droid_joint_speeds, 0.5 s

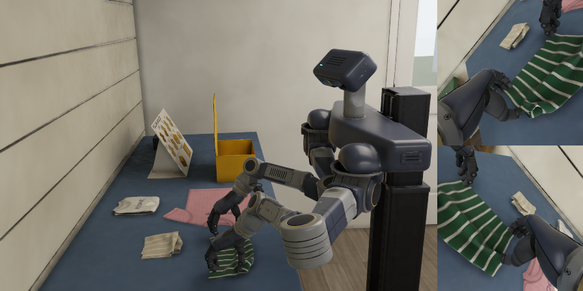R joints -82 76 97 123 -42 -72 -62, 420 -84 35, 1 0 -100, 96 28 1, 57, tips 15 11 125, 21 83 126, 4 84 125, -12 81 122, -27 83 109. L joints 51 89 -105 124 45 -62 70, 419 122 31, 0 0 -100, -96 29 0, 56, tips 15 -11 124, 21 -81 126, 4 -82 125, -12 -79 122, -27 -80 109. Torso joints 477. Base. Camera 403 1216 728, 2 -96 -29, -100 -1 -4

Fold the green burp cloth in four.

[0.10, -0.05, 0.01, -0.09, 0.11, -0.04, -0.12, 0.42, 0.000, 0.000, -0.001, 0.000, -0.003, 0.000, 0.000, -0.002, 0.000, 0.000, 0.003, 0.000, 0.000, 0.003, 0.000, -0.05, 0.00, -0.02, -0.09, -0.01, 0.13, -0.09, 0.41, 0.000, 0.000, 0.000, 0.000, -0.002, 0.000, 0.000, 0.000, 0.000, 0.000, -0.008, 0.000, 0.000, -0.006, 0.000, -0.001, 0.000, 0.000, 0.000]
